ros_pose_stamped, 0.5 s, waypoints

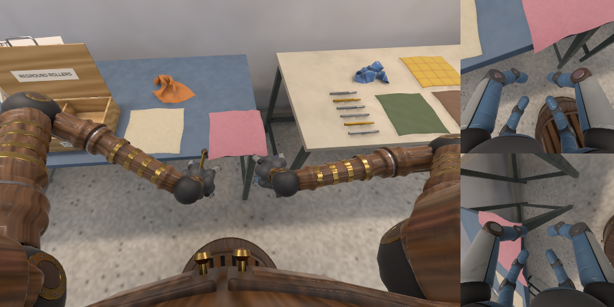R 490 -185 17, 59 -1 -81, -56 71 -42, 61, tips 0 -41 179, 41 0 179, 0 40 179, -40 0 179. L 465 84 15, 53 -6 -85, 36 -89 29, 62, tips 0 41 179, 40 0 179, 0 -40 179, -41 0 179. Base. Camera 104 -6 793, 52 -3 -86, -7 -100 0
right_pose: {position: {x: 0.4898, y: -0.1850, z: 0.0174}, orientation: {x: -0.361, y: 0.879, z: -0.122, w: 0.287}}
right_gripper: {position: 0.0614}
right_thumb: {thumb_x: 0.0000, thumb_y: -0.0407, thumb_z: 0.1786}
right_index: {index_x: 0.0408, index_y: -0.0001, index_z: 0.1788}
right_middle: {middle_x: -0.0002, middle_y: 0.0404, middle_z: 0.1787}
right_ring: {ring_x: -0.0404, ring_y: 0.0001, ring_z: 0.1786}
left_pose: {position: {x: 0.4650, y: 0.0838, z: 0.0154}, orientation: {x: 0.936, y: 0.220, z: 0.260, w: 0.092}}
left_gripper: {position: 0.0618}
left_thumb: {thumb_x: 0.0000, thumb_y: 0.0409, thumb_z: 0.1788}
left_index: {index_x: 0.0402, index_y: -0.0003, index_z: 0.1788}
left_middle: {middle_x: -0.0003, middle_y: -0.0405, middle_z: 0.1788}
left_ring: {ring_x: -0.0407, ring_y: 0.0004, ring_z: 0.1791}
base: {forward: 0.0000, left: 0.0000, turn_left: 0.000}

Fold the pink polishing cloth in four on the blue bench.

right_pose: {position: {x: 0.5305, y: -0.1827, z: 0.0083}, orientation: {x: -0.356, y: 0.869, z: -0.133, w: 0.317}}
right_gripper: {position: 0.0616}
right_thumb: {thumb_x: 0.0000, thumb_y: -0.0410, thumb_z: 0.1790}
right_index: {index_x: 0.0412, index_y: -0.0001, index_z: 0.1791}
right_middle: {middle_x: -0.0002, middle_y: 0.0405, middle_z: 0.1790}
right_ring: {ring_x: -0.0412, ring_y: 0.0001, ring_z: 0.1791}
left_pose: {position: {x: 0.5072, y: 0.0434, z: 0.0089}, orientation: {x: 0.890, y: 0.321, z: 0.305, w: 0.113}}
left_gripper: {position: 0.0614}
left_thumb: {thumb_x: 0.0000, thumb_y: 0.0404, thumb_z: 0.1788}
left_middle: {middle_x: -0.0003, middle_y: -0.0398, middle_z: 0.1788}
left_ring: {ring_x: -0.0404, ring_y: 0.0004, ring_z: 0.1791}
base: {forward: 0.0000, left: 0.0001, turn_left: 0.000}
